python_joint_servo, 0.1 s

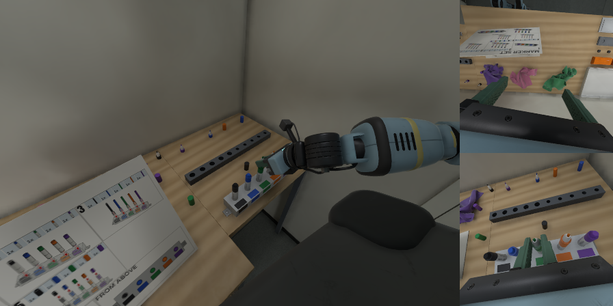R joints 133 86 -123 138 -142 49 62, 466 -335 129, 71 12 -70, 17 -99 0, 19. L joints 4 141 40 73 134 -107 19, 464 374 490, 0 0 -100, 0 100 0, 110. Torso joints 412. Base. Head -31 42. Camera 182 -43 524, 63 -38 -67, -51 -86 0
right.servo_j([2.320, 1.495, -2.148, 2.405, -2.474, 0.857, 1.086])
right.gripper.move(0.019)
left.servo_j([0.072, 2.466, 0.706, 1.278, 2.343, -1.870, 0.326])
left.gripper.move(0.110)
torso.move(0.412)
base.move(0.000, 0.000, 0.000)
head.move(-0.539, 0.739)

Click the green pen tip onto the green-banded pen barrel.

right.servo_j([2.286, 1.482, -2.159, 2.393, -2.528, 0.837, 1.124])
right.gripper.move(0.000)
